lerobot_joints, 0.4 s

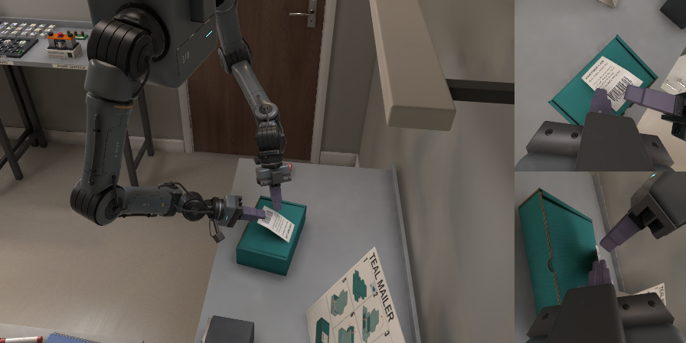R joints -10 26 -76 83 47 6 -58, 261 -21 130, 82 46 -33, 37 1 93, 0. L joints -6 27 -47 105 -21 -50 20, 299 27 139, 28 -38 -88, -81 -59 0, 0. Torso joints 748. Base. Camera 589 -1004 1169, -25 72 -64, 94 33 0
{"right_j1.pos": -10.0, "right_j2.pos": 25.5, "right_j3.pos": -76.2, "right_j4.pos": 83.5, "right_j5.pos": 47.1, "right_j6.pos": 6.2, "right_j7.pos": -57.8, "right_grip.pos": 0, "left_j1.pos": -5.7, "left_j2.pos": 27.0, "left_j3.pos": -47.2, "left_j4.pos": 104.7, "left_j5.pos": -20.5, "left_j6.pos": -49.8, "left_j7.pos": 20.4, "left_grip.pos": 0, "t1.pos": 747.7, "forward.pos": 0.0, "left.pos": 0.0, "turn_left.pos": 0.0}

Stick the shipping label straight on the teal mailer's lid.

{"right_j1.pos": -11.1, "right_j2.pos": 21.8, "right_j3.pos": -75.5, "right_j4.pos": 74.5, "right_j5.pos": 47.5, "right_j6.pos": 11.3, "right_j7.pos": -54.9, "right_grip.pos": 0, "left_j1.pos": 0.5, "left_j2.pos": 18.7, "left_j3.pos": -48.1, "left_j4.pos": 95.3, "left_j5.pos": -20.7, "left_j6.pos": -50.9, "left_j7.pos": 19.5, "left_grip.pos": 0, "t1.pos": 747.7, "forward.pos": 0.0, "left.pos": 0.0, "turn_left.pos": 0.0}
